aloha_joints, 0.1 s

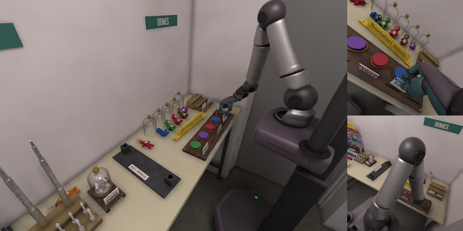R joints 3 35 -20 135 -57 -34 29, 401 -57 932, -5 -2 -100, 97 25 -5, 0, tips 15 42 123, 23 53 125, 6 52 125, -10 42 56, -22 42 51. Torso joints 778. Base. Camera -43 797 1499, 62 -57 -54, -68 -73 0
[0.045, 0.607, -0.355, 2.361, -0.990, -0.595, 0.502, 0.00, 0.015, 0.042, 0.123, 0.023, 0.053, 0.125, 0.006, 0.052, 0.125, -0.010, 0.042, 0.056, -0.022, 0.042, 0.051, 0.778, 0.000, 0.000, 0.000]

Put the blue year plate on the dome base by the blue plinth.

[0.026, 0.655, -0.365, 2.388, -0.903, -0.640, 0.422, 0.00, 0.023, 0.086, 0.091, 0.017, 0.028, 0.111, 0.004, 0.026, 0.107, -0.011, 0.042, 0.056, -0.022, 0.042, 0.051, 0.778, 0.000, 0.000, 0.000]
